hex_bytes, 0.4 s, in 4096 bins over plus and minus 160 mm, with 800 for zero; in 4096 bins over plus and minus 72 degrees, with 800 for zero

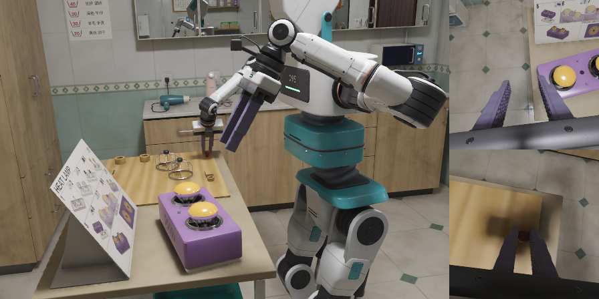R -104 585 1850, -9 88 46, 98 0 18, 20. L -1 271 911, -49 86 -11, -22 0 98, 50. Base. Camera 625, -1 30 95, 100 4 0

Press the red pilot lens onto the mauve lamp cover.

84E7BC68C8238027C1FFF8008008008008008009C7800800800
